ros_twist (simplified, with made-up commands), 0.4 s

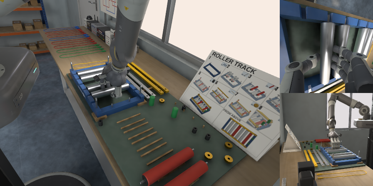R 400 305 880, -15 41 -90, -31 85 44, 32, tips 0 -29 175, 30 25 178, 0 26 178, -30 25 178. Base. Camera 341 -391 1363, 24 78 -58, 97 -24 8

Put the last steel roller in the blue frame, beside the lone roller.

twist: {linear: {x: 0.000, y: 0.001, z: 0.003}, angular: {x: 0.00, y: 0.00, z: 0.00}}
gripper: {position: 0.035}
thumb: {thumb_x: 0.000, thumb_y: -0.064, thumb_z: 0.020}
index: {index_x: 0.000, index_y: 0.040, index_z: 0.010}
middle: {middle_x: 0.000, middle_y: 0.035, middle_z: 0.009}
ring: {ring_x: 0.000, ring_y: 0.035, ring_z: 0.009}
cmd_vel: {linear: {x: 0.000, y: 0.000}, angular: {z: 0.000}}
